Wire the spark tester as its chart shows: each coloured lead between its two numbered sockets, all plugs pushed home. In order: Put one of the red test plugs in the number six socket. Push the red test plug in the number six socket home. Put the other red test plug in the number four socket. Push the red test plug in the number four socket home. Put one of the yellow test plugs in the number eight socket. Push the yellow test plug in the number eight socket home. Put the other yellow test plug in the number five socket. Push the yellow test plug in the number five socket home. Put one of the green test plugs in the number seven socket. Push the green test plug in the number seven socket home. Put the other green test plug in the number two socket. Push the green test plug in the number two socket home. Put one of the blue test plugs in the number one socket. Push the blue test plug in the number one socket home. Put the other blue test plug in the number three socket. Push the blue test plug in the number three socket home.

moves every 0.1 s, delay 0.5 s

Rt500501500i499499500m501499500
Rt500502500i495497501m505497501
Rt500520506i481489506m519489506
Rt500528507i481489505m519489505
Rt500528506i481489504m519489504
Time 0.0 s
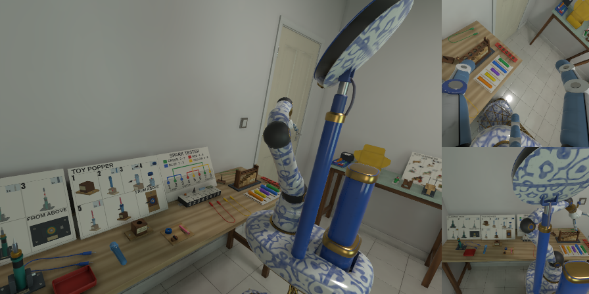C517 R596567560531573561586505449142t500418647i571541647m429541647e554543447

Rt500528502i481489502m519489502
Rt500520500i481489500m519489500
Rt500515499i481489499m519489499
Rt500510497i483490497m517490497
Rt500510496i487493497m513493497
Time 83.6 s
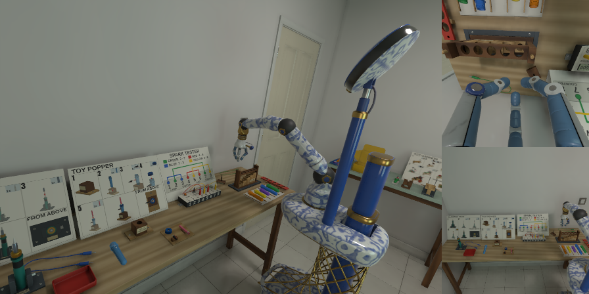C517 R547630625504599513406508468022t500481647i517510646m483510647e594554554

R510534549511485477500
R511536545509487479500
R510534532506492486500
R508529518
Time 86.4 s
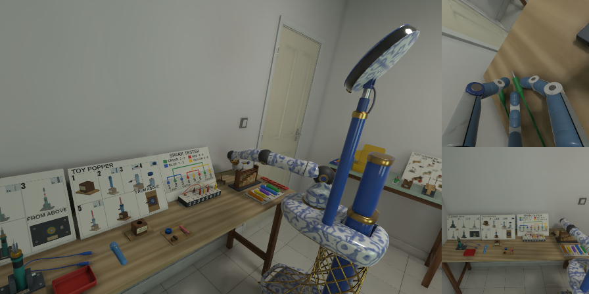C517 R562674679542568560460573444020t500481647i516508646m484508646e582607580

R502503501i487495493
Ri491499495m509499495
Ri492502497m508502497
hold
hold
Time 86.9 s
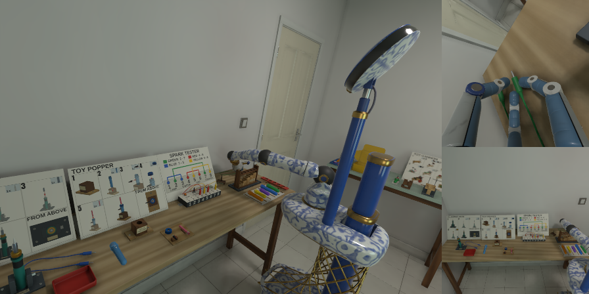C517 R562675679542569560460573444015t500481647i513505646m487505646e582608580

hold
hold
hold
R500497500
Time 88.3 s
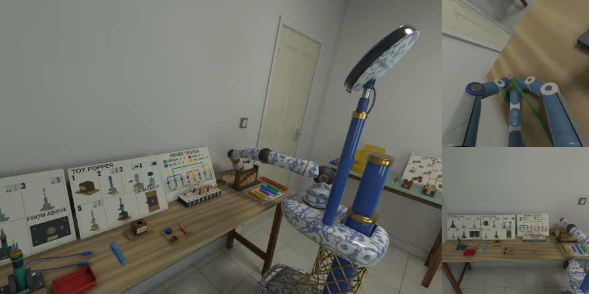C517 R562672679542569559460573444013t500481647i512504645m489505644e582605580

Ri485499493m514497493
Ri485500493
hold
Rm513498493
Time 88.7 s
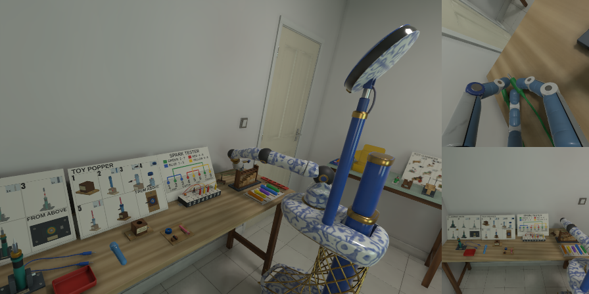C517 R562672679542569559460573444012t500481647i512502644m490503643e582605580

hold
hold
R500487499
R501472498500499499500
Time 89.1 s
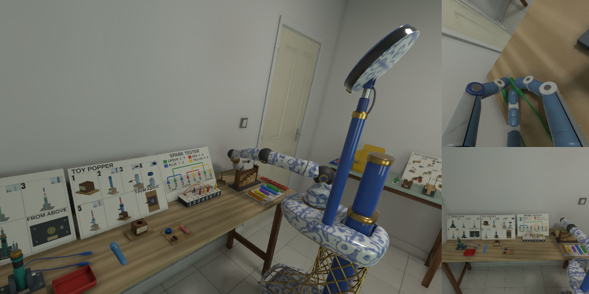C517 R562672680542569559460573444011t500481647i512500643m490501643e582605580

R501455497503494498500e494466479
R501444497505489497500e493458466
R501437495507485496500
R503436495508484495500
R503437495508485496500
R502438494507487497500
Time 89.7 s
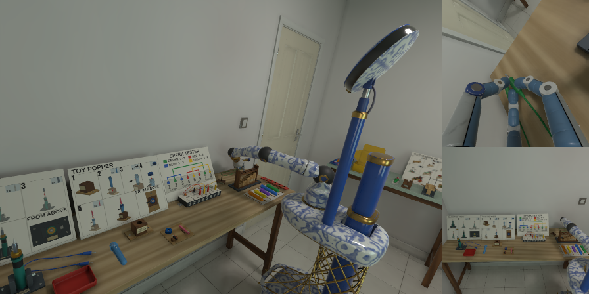C517 R563664679542568560462573444011t500481647i512500643m490501643e580597576

R502437494506490498500
R502437494504493498500e514468482
R502438494503496499500
R502438494502497499500
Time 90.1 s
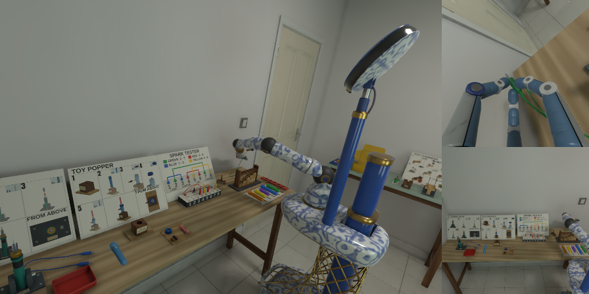C517 R563641678532561573475580445011t500481647i512500643m490501643e580582564

R502437494502498499500
R502436494502498499500
R501437493502498500500
R502437493502497500500e518482498
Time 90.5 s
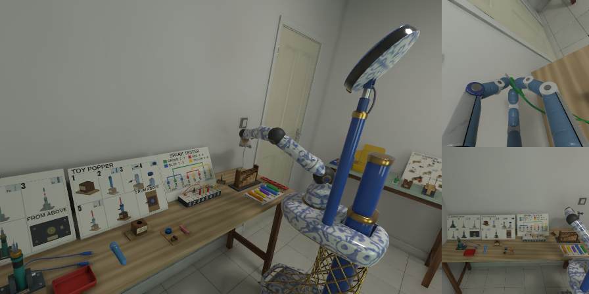C517 R564615676521554582486584448011t500481647i512500643m490501643e585565553

R503437492502497499500e517484498
R504437489502497499500e517485499
R507437484502498500500
R509438479501498500500
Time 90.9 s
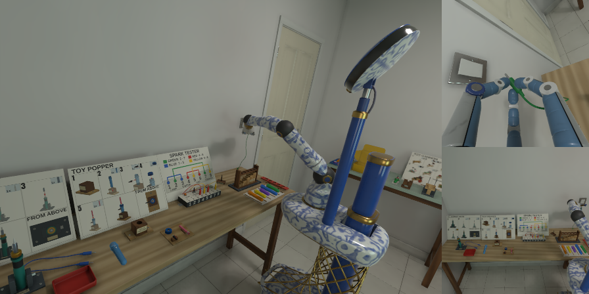C517 R564589673518551584489586450011t500481647i512500643m490501643e594554551

R512442474
R514450470499499500500
R515466465497501501500
R516482461495503501500
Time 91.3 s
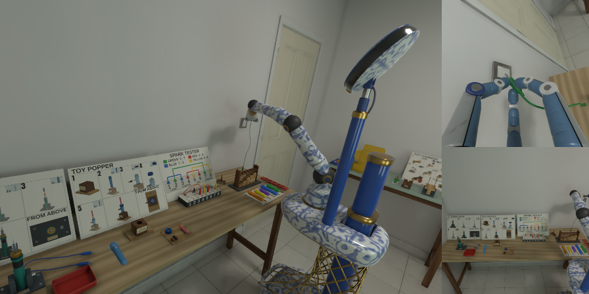C517 R565563669515549586492587451011t500481647i512500643m490501643e601546550

R516493456494504501500e519488474
R516500451493505501500
R515506449490507502500
R514511449487510503500
